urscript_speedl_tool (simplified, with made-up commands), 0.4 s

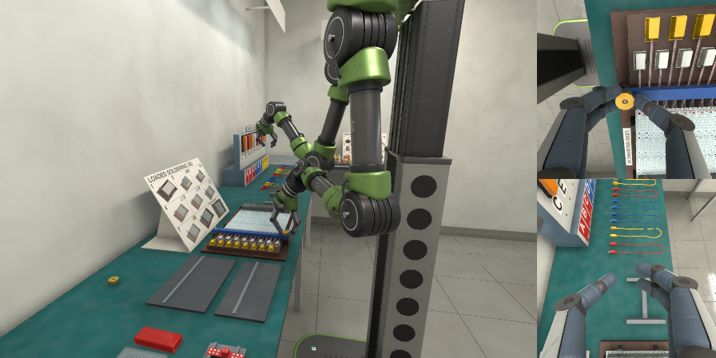R -4 171 1501, 13 78 61, 99 -7 -13, 27, tips 0 -23 146, 12 21 146, -12 21 146. L 61 421 931, 0 100 0, -94 0 35, 16, tips 0 17 144, 12 -15 145, -12 -17 146. Base. Camera 481, 0 24 97, 100 0 0

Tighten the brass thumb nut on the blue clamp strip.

right: speedl(in_tool([0.000, 0.000, 0.000, 0.00, 0.00, 0.00]), a=5)
right: rq_move(201)
right: set_thumb([0.000, 0.000, 0.000])
right: set_index([0.000, 0.000, 0.000])
right: set_middle([0.000, 0.000, 0.000])
left: speedl(in_tool([-0.001, 0.000, 0.000, 0.00, 0.00, 0.23]), a=5)
left: rq_move(254)
left: set_thumb([0.000, 0.000, 0.000])
left: set_index([0.000, 0.000, 0.000])
left: set_middle([0.000, 0.000, 0.000])
set_base([0.000, 0.000, 0.000])
